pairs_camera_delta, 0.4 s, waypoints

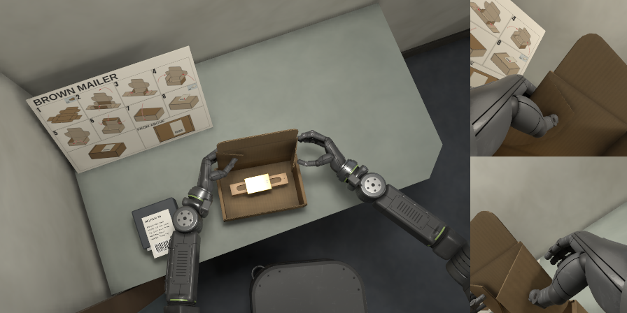R 174 -20 1204, -98 -2 17, 5 -98 19, 50, tips 12 5 104, 17 67 105, 3 68 106, -11 68 102, -23 70 92. L -7 4 1195, 87 -41 26, 46 87 -16, 4, tips 12 -33 102, 13 -49 104, 4 -49 103, -10 -50 101, -23 -53 92. Base. Camera 2092, 1 -19 -98

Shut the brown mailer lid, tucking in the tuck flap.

R: position x=+28 y=-16 z=-64 rotation rx=+0.1 ry=+0.2 rz=+1.0 grip=-6 thumb thumb_x=+0 thumb_y=+5 thumb_z=+1 index index_x=+0 index_y=+0 index_z=+0 middle middle_x=+0 middle_y=+0 middle_z=+0 ring ring_x=+0 ring_y=+0 ring_z=+0 little little_x=+0 little_y=+0 little_z=+0 | L: position x=+0 y=+0 z=+3 rotation rx=-0.2 ry=-0.2 rz=-0.2 grip=-4 thumb thumb_x=+0 thumb_y=-20 thumb_z=-9 index index_x=+3 index_y=+16 index_z=-7 middle middle_x=+0 middle_y=+7 middle_z=-4 ring ring_x=+1 ring_y=+3 ring_z=-1 little little_x=+0 little_y=+2 little_z=+0 | base forward=+0 left=+0 turn_left=+0.0
